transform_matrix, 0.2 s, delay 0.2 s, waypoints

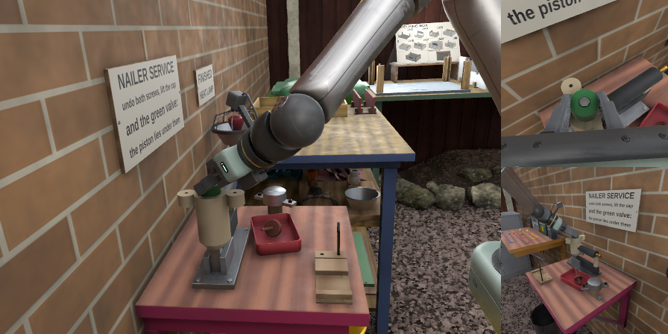R 607 -15 188, 72 -39 -57, -48 -88 0, 36. Camera 429 643 441, 15 -94 -32, -99 -13 -6
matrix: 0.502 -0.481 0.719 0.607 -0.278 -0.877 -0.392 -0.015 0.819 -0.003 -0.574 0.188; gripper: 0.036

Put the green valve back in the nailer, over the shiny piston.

matrix: 0.528 -0.481 0.700 0.609 -0.288 -0.877 -0.385 -0.016 0.799 0.002 -0.601 0.172; gripper: 0.026
